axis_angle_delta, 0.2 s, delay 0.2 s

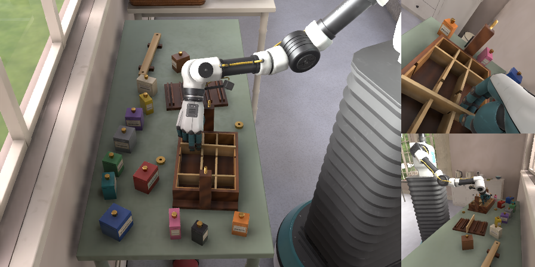R 572 -227 66, 3 6 -100, 51 86 7, 1, tips 14 40 124, 23 55 125, 6 56 125, -10 41 57, -21 41 52. Base. Camera 951 629 1030, -30 -65 -70, -91 42 0

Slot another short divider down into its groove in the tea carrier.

position: 0.1 0.0 -1.4; rotation: 0.13 -0.88 -0.46 0.1; gripper: 0.0; thumb: 0.3 1.9 -0.7; index: -0.2 -0.9 -0.4; middle: 0.0 -0.9 -0.5; ring: -0.1 0.1 -0.1; little: 0.0 0.0 0.0
base: 0.0 0.0 0.0
